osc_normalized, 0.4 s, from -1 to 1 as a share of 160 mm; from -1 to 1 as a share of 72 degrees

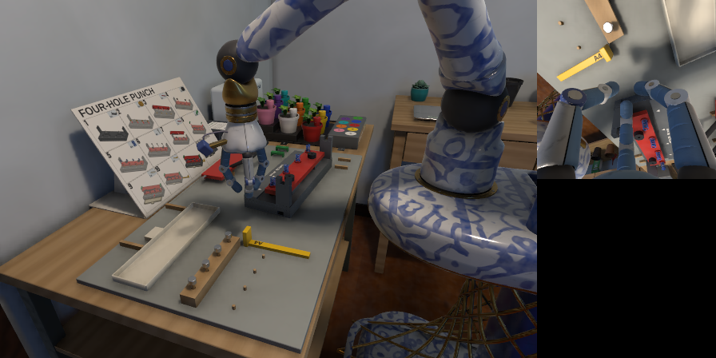R 473 179 122, -1 -1 -100, 53 -85 1, 23, tips 0 -19 147, 17 10 147, -17 10 147. Base. Camera 209 743 453, 32 -83 -45, -94 -34 -3

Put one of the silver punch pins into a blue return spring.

[0.053, 0.403, -0.186, -0.002, 0.002, -0.033, 0.68, 0.000, 0.000, 0.000, 0.000, 0.000, 0.000, 0.000, 0.000, 0.000, 0.000, 0.000, 0.000]
